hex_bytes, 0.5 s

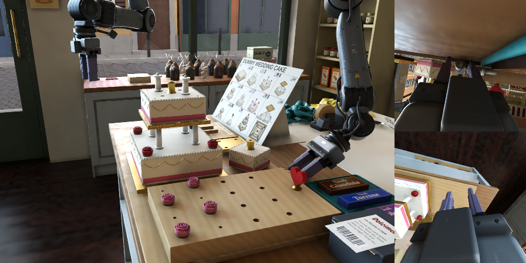R -352 175 1085, 0 100 0, -66 0 75, 37. L 278 402 836, -78 62 -11, 14 0 -99, 41. Base. Camera 1182, 0 32 95, 100 0 0

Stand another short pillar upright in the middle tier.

8008008008008008009C5800800800800800800F8D800800800
